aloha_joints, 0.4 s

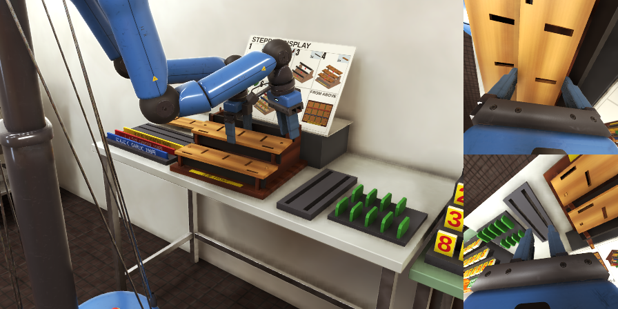R joints 10 7 107 2 -100 -8, 514 -282 213, 24 -1 -97, 2 100 0, 30. L joints -32 21 74 -6 -90 -34, 514 -29 128, 11 5 -99, 91 40 12, 87. Torso joints 845. Base. Camera -240 -1192 636, 49 78 -39, 85 -53 0
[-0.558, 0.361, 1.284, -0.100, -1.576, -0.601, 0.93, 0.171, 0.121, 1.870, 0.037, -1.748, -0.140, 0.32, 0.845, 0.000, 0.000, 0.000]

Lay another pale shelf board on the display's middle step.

[-0.559, 0.364, 1.276, -0.099, -1.574, -0.598, 1.00, 0.172, 0.121, 1.870, 0.037, -1.748, -0.141, 0.32, 0.845, 0.000, 0.000, 0.000]
